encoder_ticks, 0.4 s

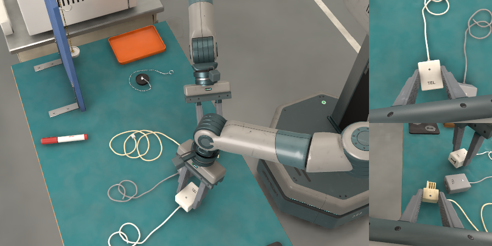R joints 69 22 -86 91 -102 42 -10, 656 111 42, 18 69 -71, 97 -25 0, 39. L joints 82 30 -93 72 -109 74 -113, 787 249 35, 24 9 -97, 37 -93 1, 49. Torso joints 686. Camera 1038 789 1254, -23 -52 -82, -92 39 1
2838,2295,1069,3079,885,2521,1936,39,2976,2393,994,2872,810,2896,765,49,686

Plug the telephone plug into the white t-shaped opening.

2844,2295,1110,3049,1016,2533,1981,29,2967,2454,1074,2890,899,2839,759,39,685
